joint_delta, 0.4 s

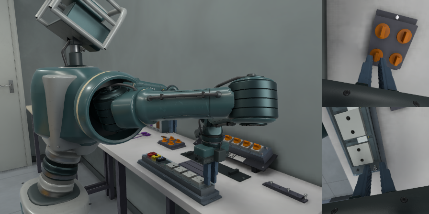R joints 107 63 -122 126 -93 72 -28, 353 -254 907, -1 1 -100, 100 -1 -1, 17. L joints 92 33 -103 66 -84 80 -58, 583 240 920, 1 -1 -100, -100 1 -1, 13. Torso joints 397. Base. Camera -203 -780 1288, 56 81 -18, 82 -57 -1

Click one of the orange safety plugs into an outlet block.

R533511527477550542458500 L514506504513503514521500
